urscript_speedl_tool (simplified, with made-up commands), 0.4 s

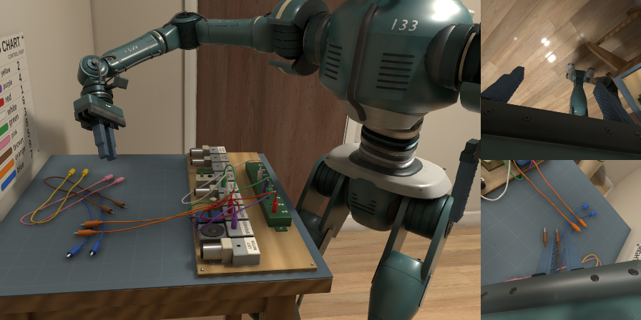R -269 328 811, 31 71 -64, -42 -50 -76, 13. L 309 217 373, 0 100 0, -72 0 69, 110. Base. Camera 444, 2 37 93, 100 -5 0

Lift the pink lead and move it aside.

right: speedl(in_tool([-0.142, 0.081, 0.031, -0.32, -0.14, 1.64]), a=5)
right: rq_move(224)
left: speedl(in_tool([0.000, 0.000, 0.000, 0.00, 0.00, 0.00]), a=5)
left: rq_move(0)
set_base([0.000, 0.000, 0.000])
